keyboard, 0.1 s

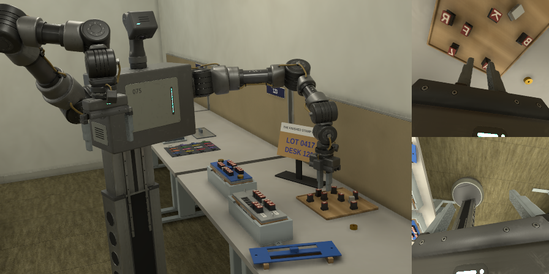R -278 321 1226, 0 100 0, -79 0 -61, 110. L 404 664 1672, 0 100 0, 58 0 -81, 27. Base. Camera 750, -2 26 97, 100 6 0

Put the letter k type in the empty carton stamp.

L> d16 f4 w9 e3
